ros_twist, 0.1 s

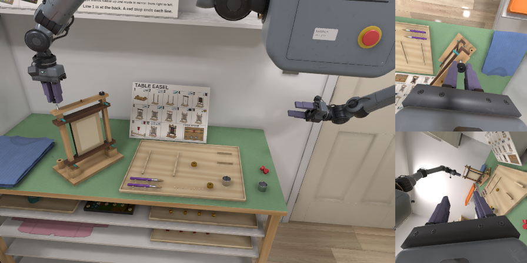R 324 -70 1106, -13 99 10, 48 15 -86, 56. L 82 846 1176, 0 0 -100, 2 100 0, 20. Base. Camera -726 264 1593, 85 6 -52, 10 -99 5

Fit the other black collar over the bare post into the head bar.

right_twist: {linear: {x: 0.000, y: 0.000, z: 0.000}, angular: {x: 0.00, y: 0.00, z: 0.00}}
right_gripper: {position: 0.056}
left_twist: {linear: {x: 0.004, y: -0.001, z: -0.023}, angular: {x: 0.00, y: 0.00, z: 0.00}}
left_gripper: {position: 0.000}
cmd_vel: {linear: {x: 0.000, y: 0.000}, angular: {z: 0.00}}
